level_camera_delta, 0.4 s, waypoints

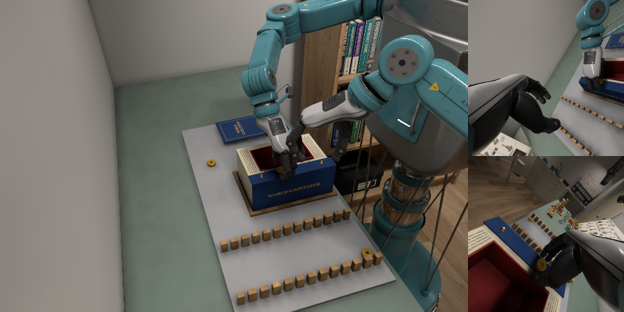R 87 620 698, 0 100 0, 33 0 -94, 35, tips 15 21 124, 24 71 125, 6 71 125. L 133 437 526, 0 100 0, 99 0 -16, 46, tips 15 -16 124, 24 -77 125, 7 -77 125. Base. Camera 748, -3 64 77, 100 5 0

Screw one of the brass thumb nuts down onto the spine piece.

R501500500500441499498t500502500i500499500m500498500 L500500500500500500499t500500500i500500500m500500500
